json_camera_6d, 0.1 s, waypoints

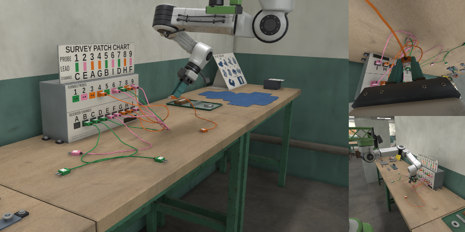R 7 -99 1569, -55 83 1, 34 24 -91, 24. Base. Camera 449, 2 -97 -24
{"arm": {"position": [0.007, -0.099, 1.569], "rotation": [0.760, 0.499, 0.416, 0.342, 0.237, -0.909], "gripper": 0.024}, "base": [0.000, 0.000, 0.000]}

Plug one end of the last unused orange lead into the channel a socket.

{"arm": {"position": [-0.049, -0.081, 1.498], "rotation": [0.805, 0.545, 0.232, 0.113, 0.243, -0.963], "gripper": 0.014}, "base": [0.000, 0.000, 0.000]}
